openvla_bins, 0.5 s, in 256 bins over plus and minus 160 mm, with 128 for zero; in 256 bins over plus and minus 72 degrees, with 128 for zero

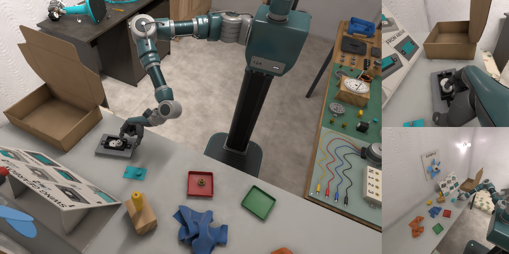R -248 58 959, -42 88 23, -80 -48 36, 36, tips 15 12 125, 15 81 126, 6 44 75, -10 40 66, -22 39 60. Base. Camera 1645, 5 -65 -76

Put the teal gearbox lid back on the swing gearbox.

169 174 112 127 128 128 94 128 128 128 128 128 128 128 128 128 128 128 128 128 128 128 128 128 128
